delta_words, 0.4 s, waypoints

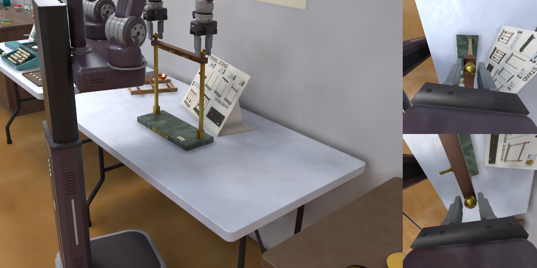R 20 462 1740, 0 100 -1, 84 1 54, 37. L -189 463 1995, 0 100 -1, 86 0 51, 37. Base. Camera 1622, 1 42 91, 100 -3 0

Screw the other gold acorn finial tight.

R right 0 ccw 56 L left 1 ccw 56 B500500500
